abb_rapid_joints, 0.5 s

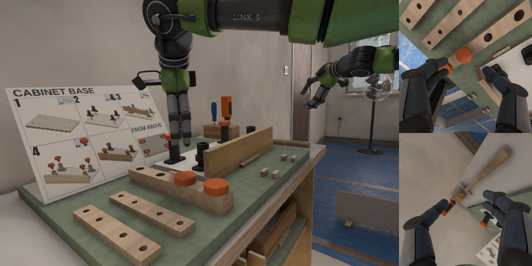R joints 10 -19 111 -67 -29 -90, 514 -358 1025, 68 -21 -70, -43 66 -62, 63, tips 0 -41 145, 12 40 147, -12 40 147. L joints 12 17 84 31 -79 126, 603 284 987, -2 2 -100, 75 -67 -3, 63, tips 0 40 145, 12 -39 147, -12 -39 146. Torso joints 782. Base. Camera 270 612 1077, 63 -75 -18, -77 -64 -6
T_ROB_R: MoveAbsJ [9.5,-18.6,111.3,-67.4,-28.8,-90.3], vmax, fine, tool0;
T_ROB_R: g_MoveTo 63.5;
T_ROB_R: Set_thumb [0.0,-40.9,145.3];
T_ROB_R: Set_index [11.5,39.7,146.5];
T_ROB_R: Set_middle [-11.5,39.7,146.9];
T_ROB_L: MoveAbsJ [12.4,17.4,84.1,30.8,-78.7,125.9], vmax, fine, tool0;
T_ROB_L: g_MoveTo 62.7;
T_ROB_L: Set_thumb [0.0,40.5,144.9];
T_ROB_L: Set_index [11.5,-39.4,146.7];
T_ROB_L: Set_middle [-11.5,-39.3,146.2];
Set_torso [781.9];
Set_base [0.0,0.0,0.0];

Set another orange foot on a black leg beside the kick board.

T_ROB_R: MoveAbsJ [9.5,-18.5,111.3,-67.5,-28.8,-90.3], vmax, fine, tool0;
T_ROB_R: Set_thumb [0.0,-40.8,145.3];
T_ROB_R: Set_index [11.5,40.7,146.5];
T_ROB_R: Set_middle [-11.5,39.9,146.9];
T_ROB_L: MoveAbsJ [12.4,17.5,84.1,30.9,-78.7,125.8], vmax, fine, tool0;
T_ROB_L: g_MoveTo 63.5;
T_ROB_L: Set_thumb [0.0,39.9,145.0];
T_ROB_L: Set_index [11.5,-39.7,146.8];
T_ROB_L: Set_middle [-11.5,-39.8,146.2];
Set_base [-16.3,-1.0,0.0];
